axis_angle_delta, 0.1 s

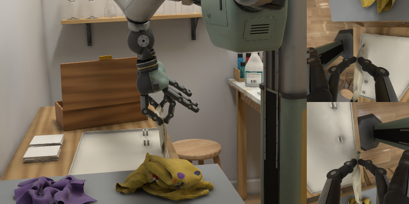R 316 -58 158, -20 4 -98, -97 17 20, 0, tips 0 -10 146, 23 103 129, 0 7 145, -23 103 129. L 357 153 160, -21 5 -98, 96 -17 -22, 1, tips 0 8 144, 23 -99 133, 0 -10 146, -23 -102 130. Base. Camera 666 1471 511, -21 -95 -22, -97 22 -5

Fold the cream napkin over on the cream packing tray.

right position: -0.1 0.1 -0.1; thumb: 0.0 0.4 -0.2; index: 0.0 -0.1 0.0; middle: 0.0 -0.5 -0.2; ring: 0.0 0.0 0.0
left position: -0.2 0.0 0.0; gripper: 0.0; thumb: 0.0 -0.3 -0.1; index: 0.0 -0.2 -0.2; middle: 0.0 0.5 -0.2; ring: 0.0 -0.2 -0.1
base: 0.0 0.0 0.0
